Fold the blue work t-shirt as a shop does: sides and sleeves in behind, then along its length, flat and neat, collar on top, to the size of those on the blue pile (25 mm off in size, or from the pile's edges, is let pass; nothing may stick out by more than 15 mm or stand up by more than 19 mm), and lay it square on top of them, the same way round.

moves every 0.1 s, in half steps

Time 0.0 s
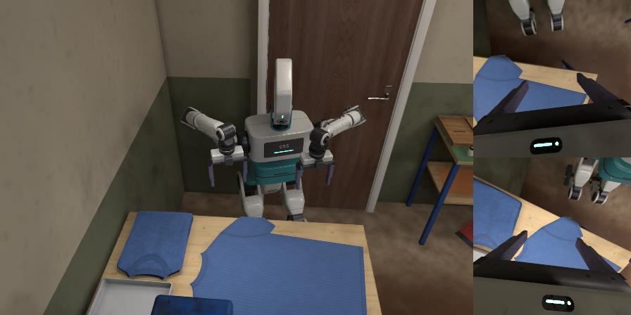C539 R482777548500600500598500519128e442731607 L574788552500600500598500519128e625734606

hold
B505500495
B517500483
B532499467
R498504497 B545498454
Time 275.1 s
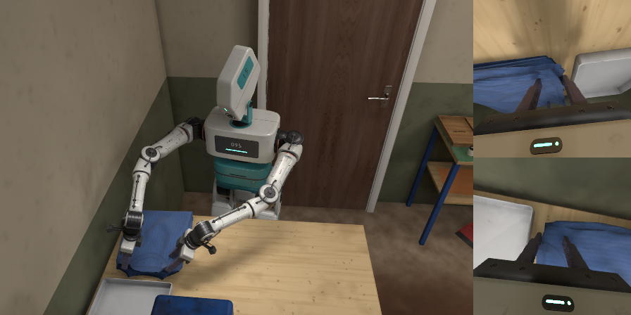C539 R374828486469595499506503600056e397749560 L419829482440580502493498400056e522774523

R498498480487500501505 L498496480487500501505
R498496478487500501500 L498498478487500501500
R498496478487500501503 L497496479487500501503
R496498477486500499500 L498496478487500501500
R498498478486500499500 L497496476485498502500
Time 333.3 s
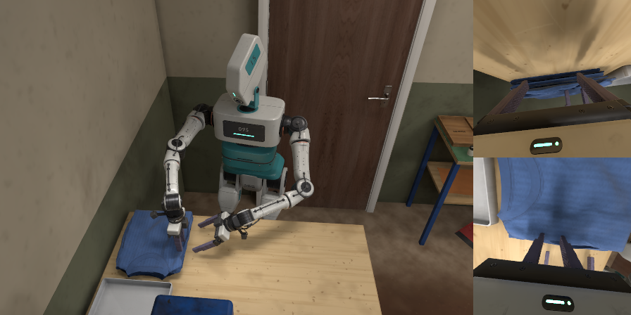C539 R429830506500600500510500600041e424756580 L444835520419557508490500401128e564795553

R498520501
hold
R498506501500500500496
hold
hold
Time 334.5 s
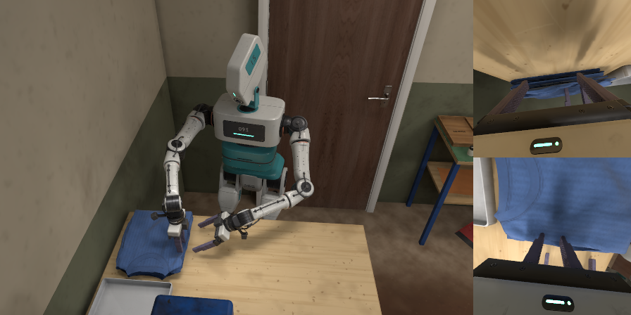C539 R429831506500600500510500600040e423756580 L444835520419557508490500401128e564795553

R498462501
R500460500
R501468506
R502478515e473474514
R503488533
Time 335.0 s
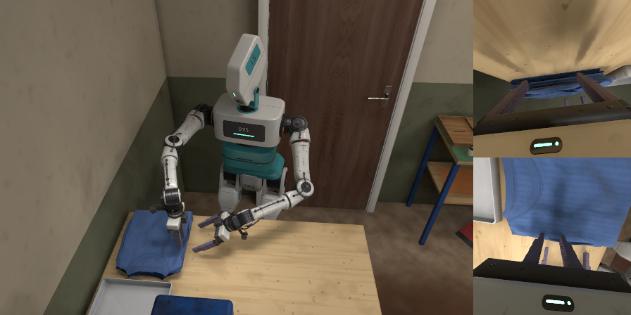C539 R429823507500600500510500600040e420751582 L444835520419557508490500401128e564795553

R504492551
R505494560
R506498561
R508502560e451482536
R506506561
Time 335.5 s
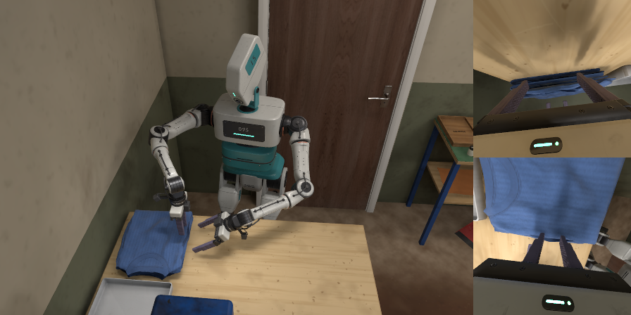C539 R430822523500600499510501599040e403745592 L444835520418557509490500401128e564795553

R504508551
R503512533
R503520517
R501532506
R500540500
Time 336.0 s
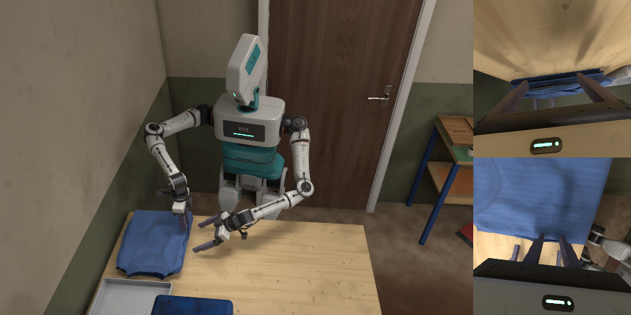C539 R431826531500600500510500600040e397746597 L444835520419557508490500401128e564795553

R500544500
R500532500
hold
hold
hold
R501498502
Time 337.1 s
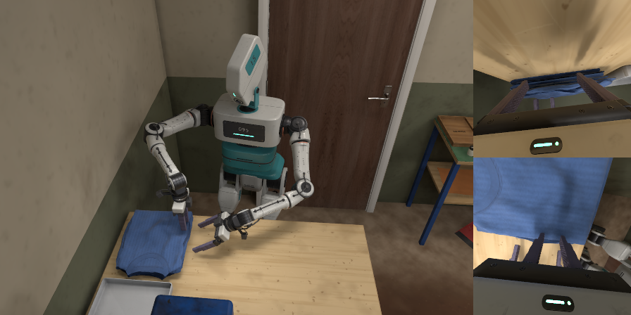C539 R431824531500600500510500600040e397744597 L444835520419557508490500401128e564795552

R489466504
R485470506
R489482504
hold
hold
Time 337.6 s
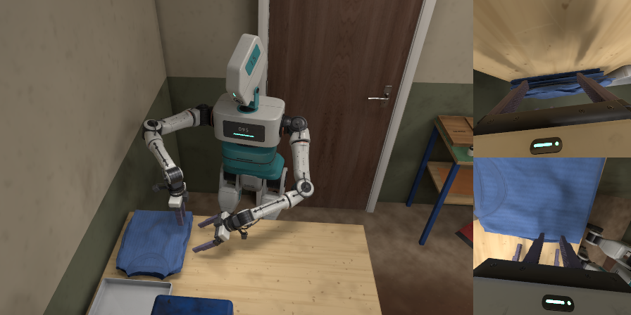C539 R428818532500600500510500600040e396742599 L444835520419557508490500401128e564795552

R501500497 L497500499500500500486
R500500493500500500503 L495500499500500500466
R499502491 L493500500
R499502491500500500506 L490500499500500500460
R498502489 L488500500500500500474
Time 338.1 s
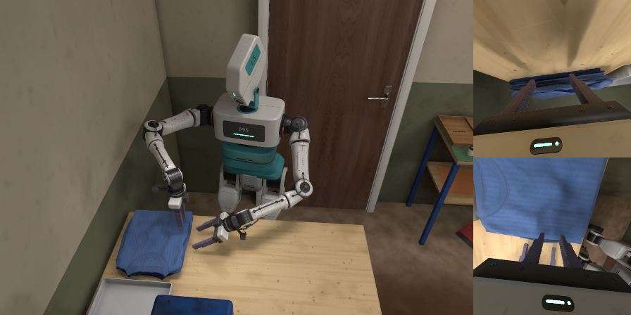C539 R428818530500600500510500600040e397742598 L443835520419557509490500401082e562795552

R500502488500500500508 L490498499500500500478
R499502487 L492500498
R499502487500500500503 L493500500
R499504487 L491500501
R499504487498500501503 L491498501
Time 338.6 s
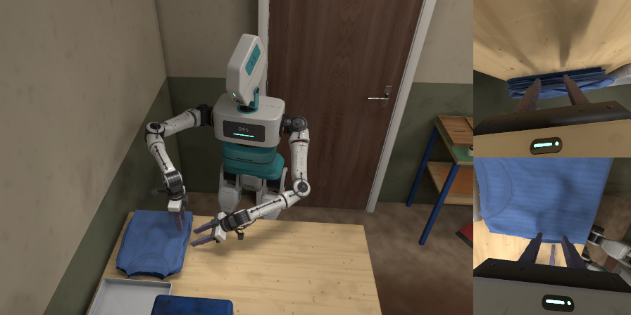C539 R428819526500600500510500600051e399744595 L440835520419557509490501401060e560794552

R499502487 L489496502
R499500487 L488496500
R499502487 L488496500
R498502489500500500504 L489496502
R498502489e511496491 L488496503
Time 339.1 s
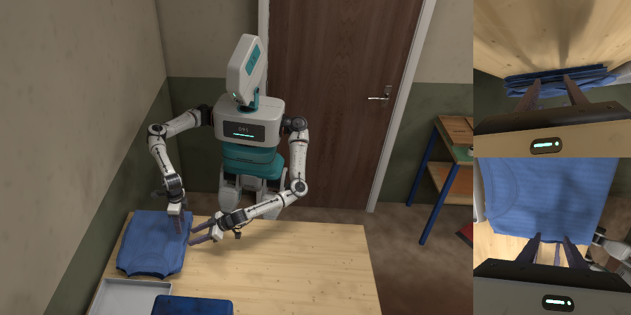C539 R428819523500600500510500600058e402745593 L437834520419557509490500401060e557794552

R499502491 L489494502
R499502491 L491494501
R499502491 L491496501
R500508496
R500514500 L497498499
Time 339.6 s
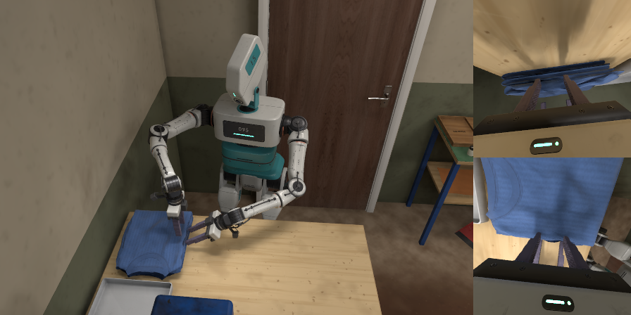C539 R428820521500600500510500600058e404745592 L435833520419557509490501401060e555793552

R500520500
R500522500
R500524500
R500526500
R500526500
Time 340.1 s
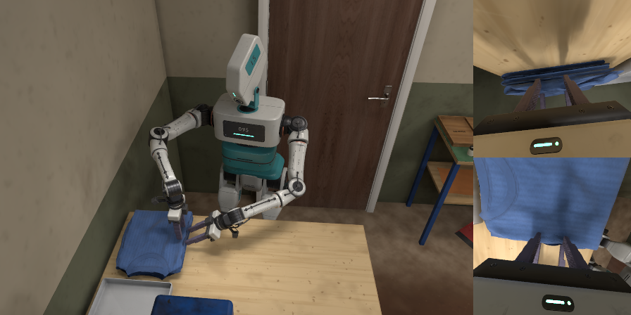C539 R428827521500600500510500600058e403748591 L435833520419557509490501401060e555793552

R500524500
R500520500
R500516500
R500510500
hold
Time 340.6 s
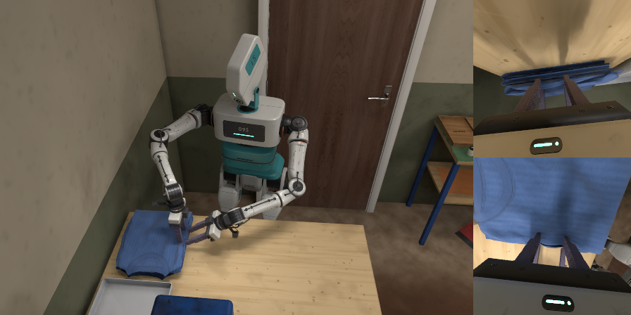C539 R428831521500600499510501600058e403750591 L435833520419557508490500401060e555793552

L500500500
hold
R501502502502500499510
R500490500
R500476500501500502516
R500470500
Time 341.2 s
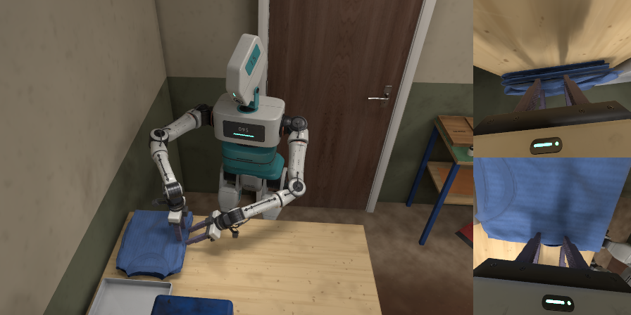C539 R428828521500600500510500599064e403749591 L435833520418557508490500401060e555793552

R500470500e500480504
R494478501e499480505
R487484501e496490505
R474488504e489498509
R463490503e486498511
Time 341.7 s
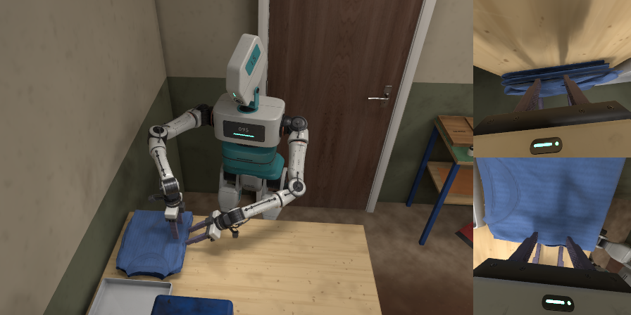C539 R424823521500600500510500600074e402746592 L435833520418557508490500401060e555793552

R455496503e483500515 L506502499
R458502504e486504511 L513502499
R461506504e487504510 L518502499
R463508503 L518502499500500500508
R473512502 L521504499
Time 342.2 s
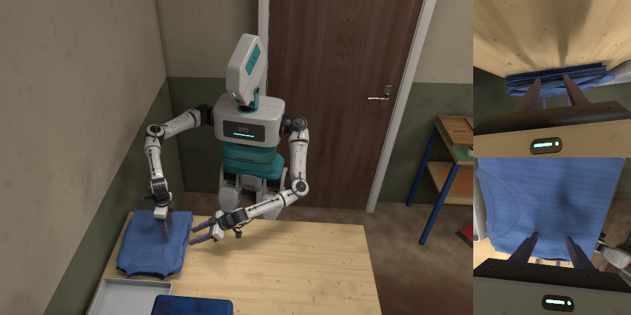C539 R413824522500600500510500599074e399747595 L439833520418557508490500400060e558793552

R488518503 L519504500500500500537
R498524501 L519506500e520498498
R500528500 L519508500500500500540
R501532497 L516506500500500500540
R500530500 L513506502500500500530
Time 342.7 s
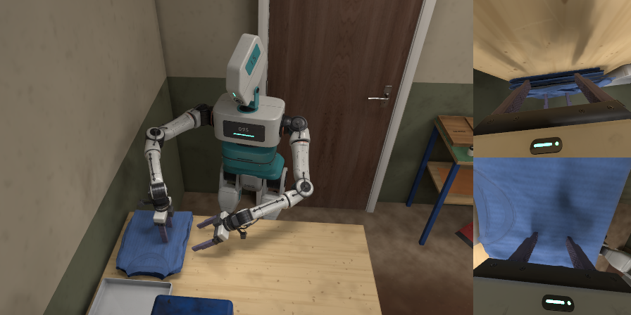C539 R412831522500600500510500599074e398750595 L444835520419557508490500400126e563794552

R500518500 L507504500
R500508500
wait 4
L499500498
hold
L499500498
hold
hold
R498506501
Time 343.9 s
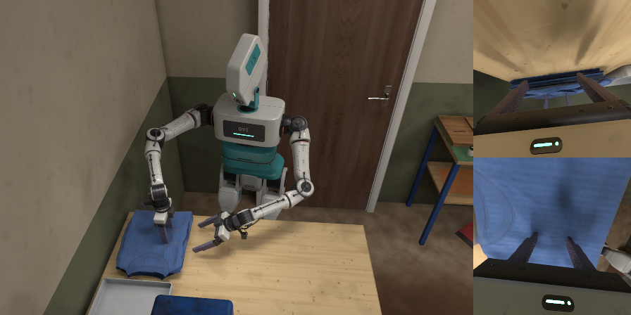C539 R412832522500600500510500599074e398751595 L444835520419557508490500400128e564794552

R496506500
R494506501
R492506502
R489506502
R489506502
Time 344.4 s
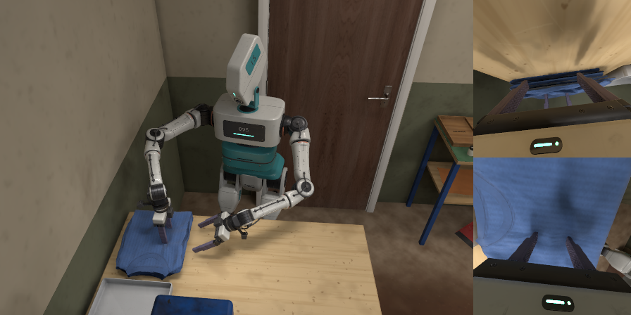C539 R411832522500600500510500599074e398751595 L444835520418557508490500400128e564794552

R489506502500500500500
R489506502
hold
hold
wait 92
R497500502 L497500499500500500491
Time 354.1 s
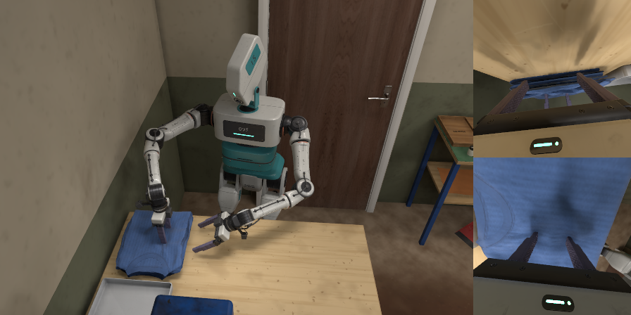C539 R410832523501600500510500599074e397752596 L444835520419557508490500400128e564794552

R498496501 L495500499500500500478
R500498500 L492500498
R504500500 L492500498500500500464
R506500499 L491500501
R508500498 L491500501500500500483
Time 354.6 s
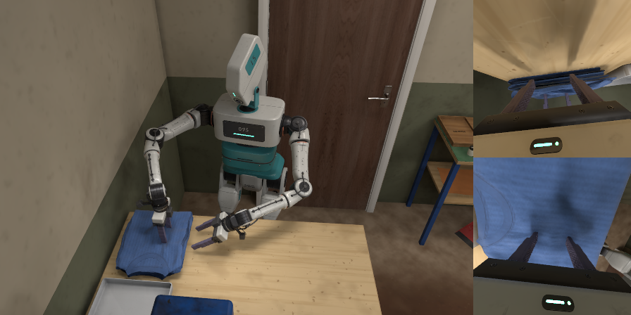C539 R411831523500600500510500599074e398751595 L442835520418557508490500400082e562794552

R509502499 L490500499
R511502498 L492500498500500500491
R509502499 L493500500
R507500500 L493498500
R504500500 L491498501
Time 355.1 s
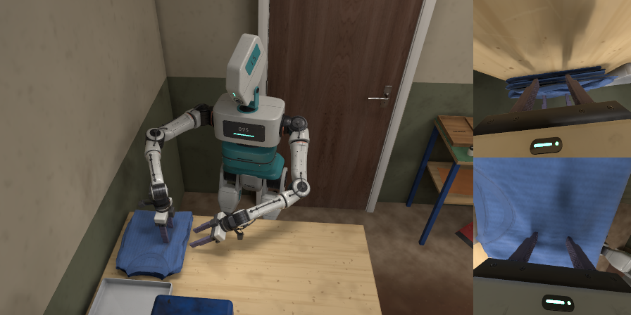C539 R413831522500600500510500600074e398751595 L440835520418557508490500400070e560794552

L489498502
L487498501
L486496499
L485494502
L485492502
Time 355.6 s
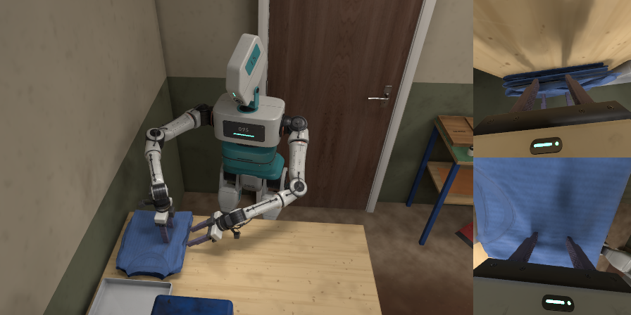C539 R413831522500600500510500599074e398751595 L436834520418557508490500401070e556793552

L487494501
L488494500
R498502501
R496502500
R496500500
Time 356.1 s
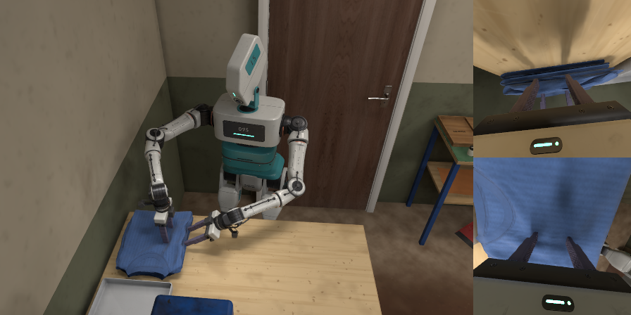C539 R412831522500600500510500600074e398751595 L434832520419557508490500400070e554792552

R493500500 L500500500
R491502501
R489502502
R489500502
R491500501
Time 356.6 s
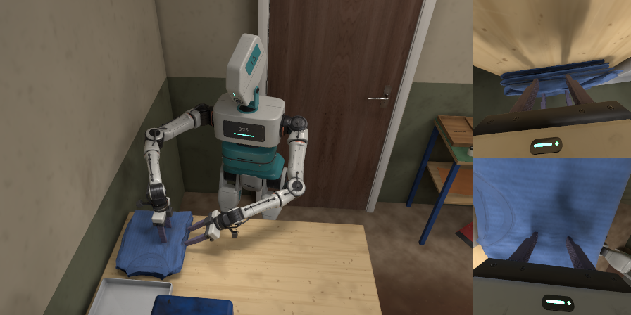C539 R410831523500600500510500600074e397751596 L434832520418557508490500400070e554792552

R491502501e500496500
R491502501e500496500
R493500500e500496500
R494500501
hold
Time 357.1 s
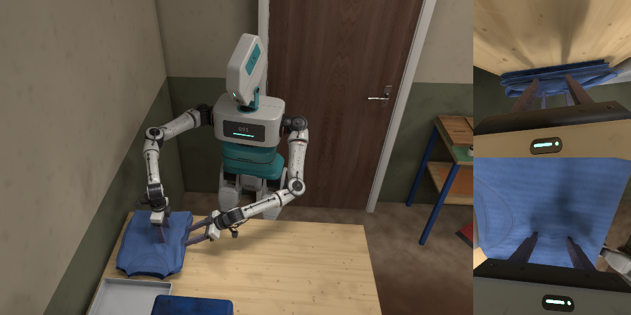C539 R409831523500600500510500599074e397751596 L434832520418557508490500400070e554792552

hold
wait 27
R502502499
R504502500
R506502499
R509500499
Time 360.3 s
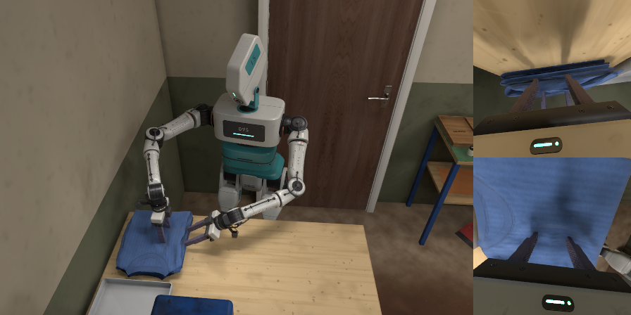C539 R409831523500600500510500599074e397751596 L434832520419557508490500400070e554792552

R511500498
R511500498
R511502498
R511502498
R509502499
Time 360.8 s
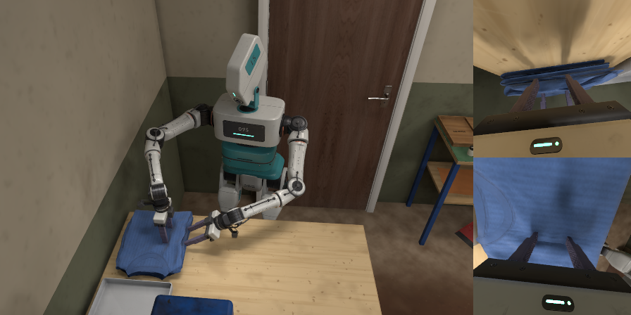C539 R412831522500600500510500599074e398751595 L434832520418557508490500400070e554792552

R506500499 L502500499
R504492500 L506500499
R503484501 L513500499
R500478500 L520502498
R498474501 L520502498500500500505
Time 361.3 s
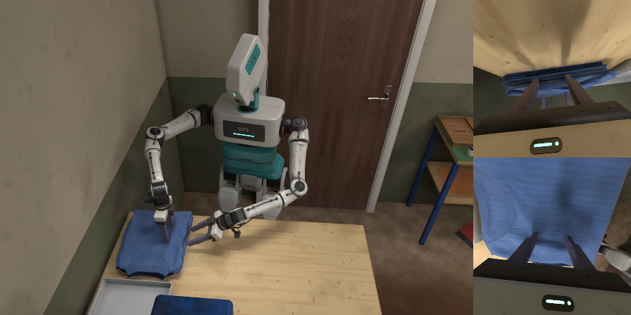C539 R413828522500600500510500600074e398749595 L437833520419557508490500400070e557793552

R498472501 L521504499
R500470500 L522504501500500500530
R497470499 L521506499
R493472500 L519508500500500500537
R493478500 L515510503
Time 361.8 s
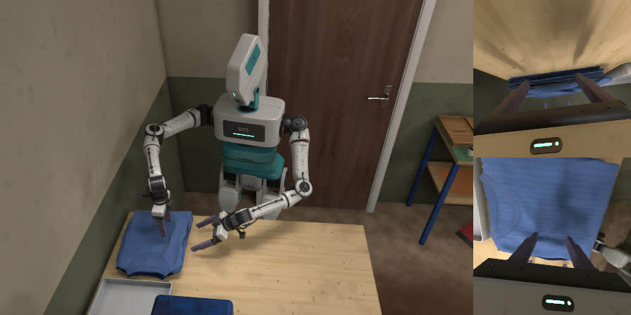C539 R412820522500600500510500599074e398746596 L443834520418557508490500400128e562794552

R494482501 L513508502
R496488500 L507506500
L503502501
hold
hold
L497490499499500503486
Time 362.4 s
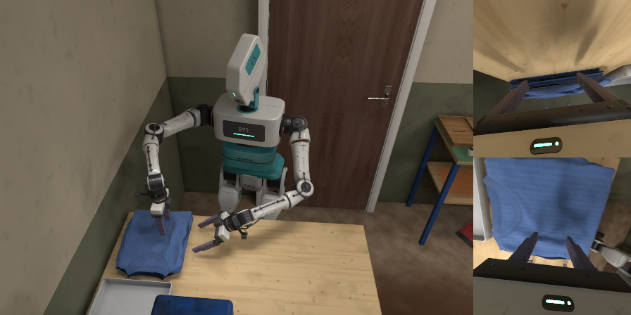C539 R411818522500600500510500599074e398745596 L444835520418557508490500400128e564795553

L495480499500500504472
L495476499501500506500
L493474500501500506460
L490476499500500507500e500494496
L486476499501500509491
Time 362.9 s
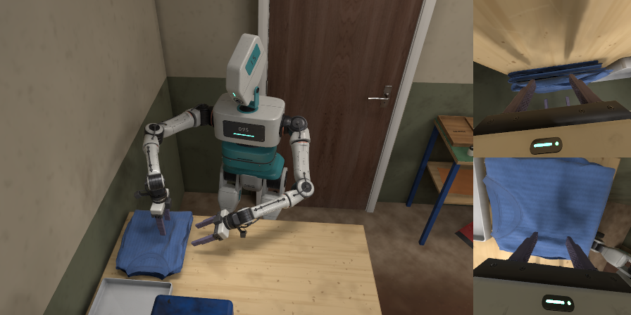C539 R411818522500600500510500599074e398745596 L442829520415553508490500400088e564794552

L485480497501500509500
L483482498502500508500
L478488499501500506500
L477492500
L475494501
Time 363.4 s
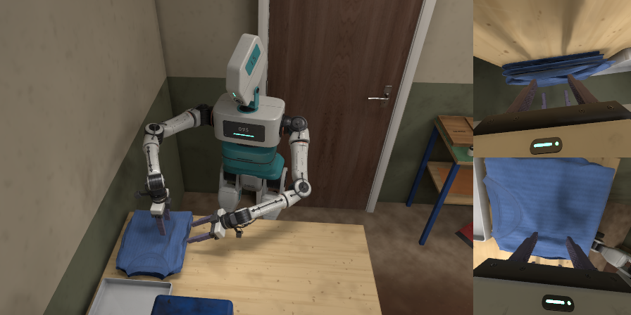C539 R411818522500600500510500599074e398745596 L437825519412547509490500400081e560795553

L473498502
L480508502
L487516501
L493520500
L494520501498500501497
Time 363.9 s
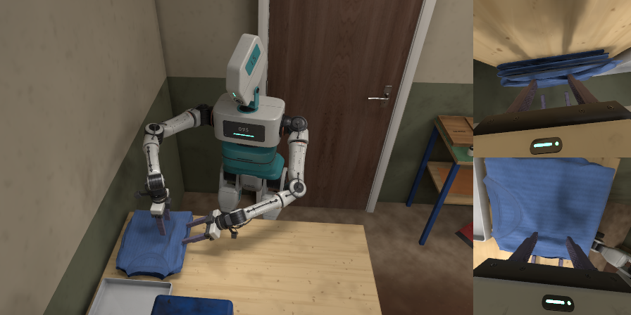C539 R411818522500600500510500599074e398745596 L432827520412547509490500400081e555795553

L496522500
L498520501500500500500
L498514501
hold
hold
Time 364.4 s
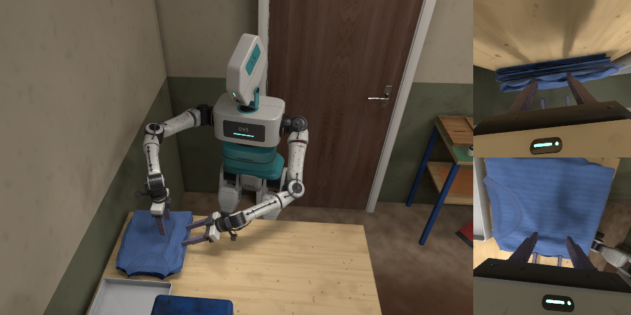C539 R411818523500600500510500599074e398745596 L431830520412546509490500400078e554797555

hold
L500506500499500498503
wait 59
L499506503
L499504503
L497504502
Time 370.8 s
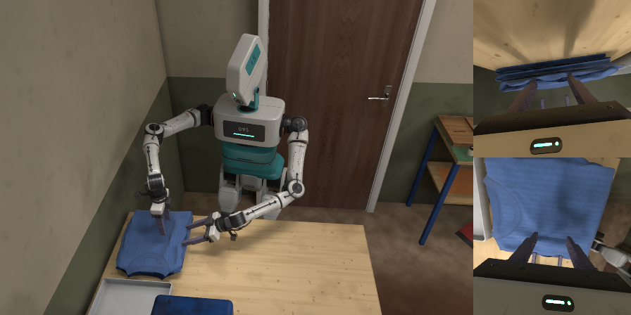C539 R411818522500600500510500599074e398745596 L431830520412547508491500400080e554797555

L495504503
L495504503500502500497
L494504501
L492504502499500498500
L489504502499500498509
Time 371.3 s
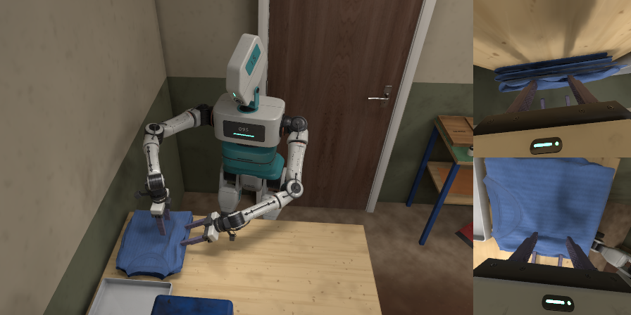C539 R411818523500600500510500599074e398745596 L430830520412547509490500401078e552797555

L489504502
L492502502
L492502502
L492502502
L493502500
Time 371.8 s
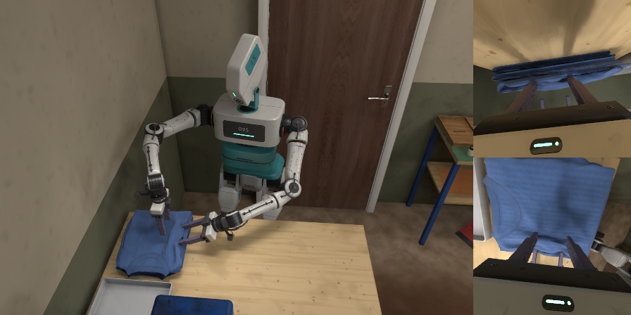C539 R411818522500600500510500599074e398745596 L428830520412547509490500401079e550796555

L496502500
hold
L498502501
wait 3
R512504497e507492496
R523506496
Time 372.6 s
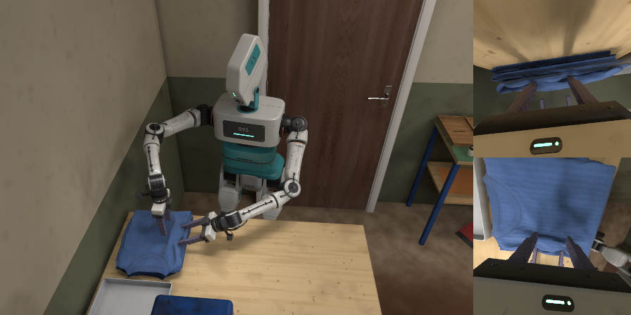C539 R413818522500600500510500600074e398745596 L427830520412547509490500401079e550796555

R530506496
R528510497
R523516496
R514518496
R506522499
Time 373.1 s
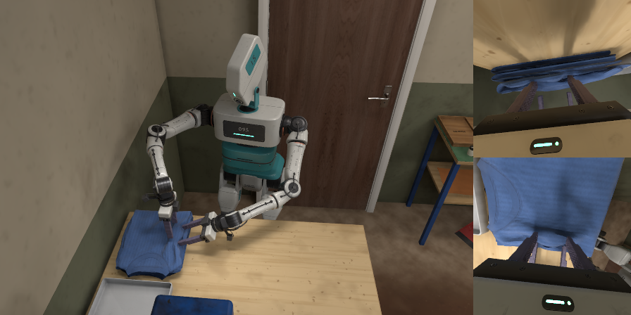C539 R419822521500600500510500599074e401746594 L427830520412547509490500401079e550796555

R503524501
R500528500
R500532500
R500530500
R500526500
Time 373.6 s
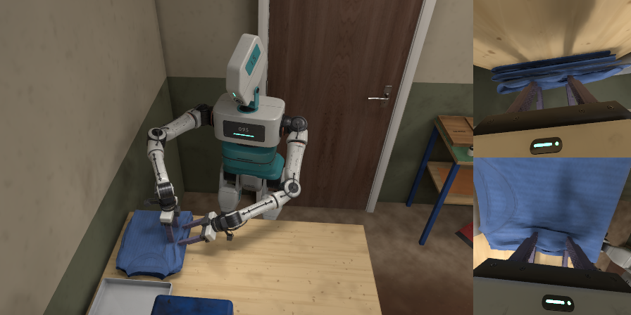C539 R419830521500600500510500600074e401750593 L427830520412547509490500401079e550796555

R500518500
hold
hold
hold
L500492500
L502482499
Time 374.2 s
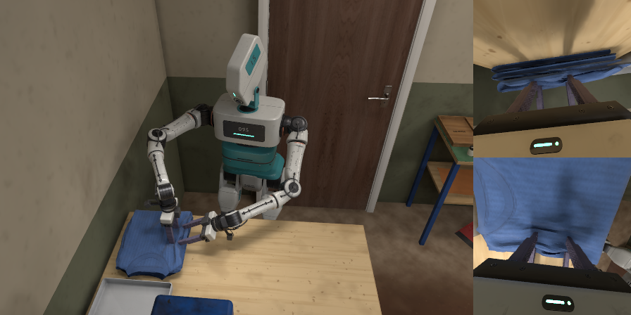C539 R419831521500600500510500599074e401751593 L427829521412547509490500401079e550796555

L508478498
L517480497
L526482496e531490489
L530486496500500500510
R502502499 L532494495
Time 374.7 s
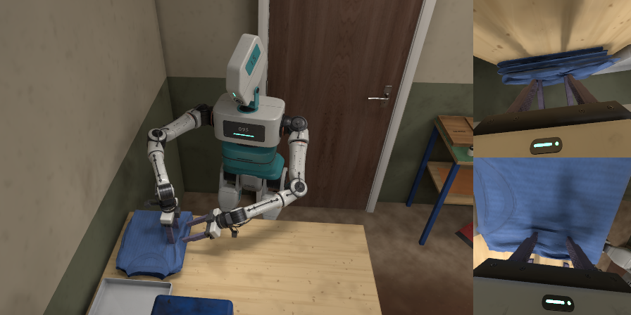C539 R419831521500600500510500599074e401751593 L434824520412547509490500400083e556794552

R504502500 L533504497500500500523
R507502500 L533510497
R509502499 L530512499501500497510
R509502499 L525516499500500493500
R509502499 L523520500499500491509
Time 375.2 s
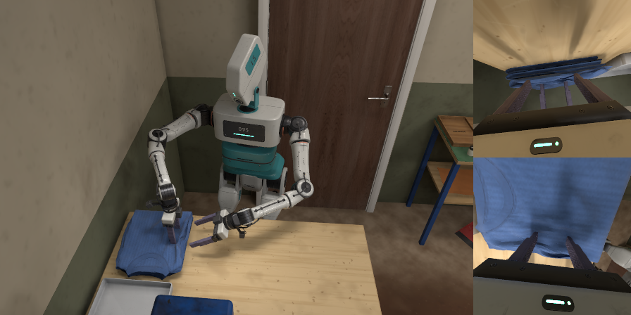C539 R421831521500600500510500599074e401751593 L442828519414550508491500400121e564795553

R511502498 L520522502499500491500
R511502498 L517524502498500489506
R509502499 L513526502498500489500
R506500499 L510524501499502491500
L505514501
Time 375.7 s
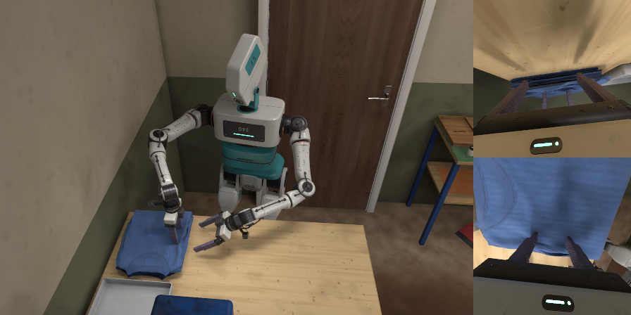C539 R423831521500600500510500600074e402751592 L446834520418557508490500401127e565794552

hold
R500502500
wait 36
R500502500
R500504500
R498504501
R496504500
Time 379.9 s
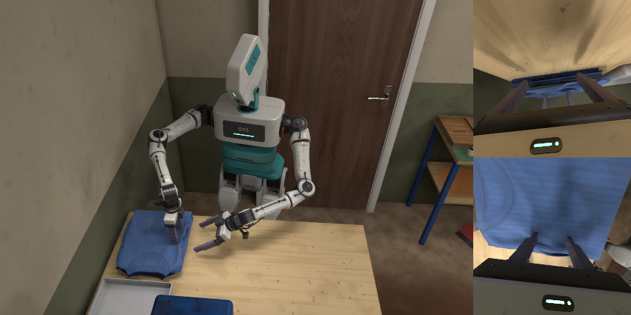C539 R423831521500600500510500599074e402751592 L446834520418557508490500401127e565794552

R494502501
R491502501
R489502502e498496501
R488504503e498494501
R487502501
